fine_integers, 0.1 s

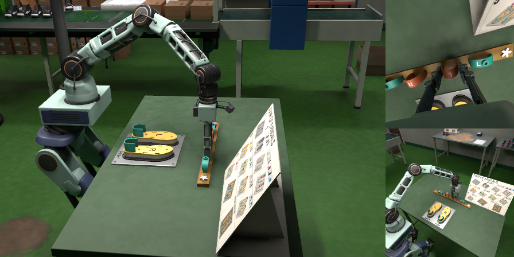R 582 -227 868, 0 0 -100, 1 -100 0, 45. Base. Camera 719 -1611 1616, -12 89 -43, 99 13 -3
58186,-22724,86831,31386,88,-41,4457,0,0,0

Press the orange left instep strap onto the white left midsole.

58187,-22725,86834,31384,84,-25,3400,-2,4,0
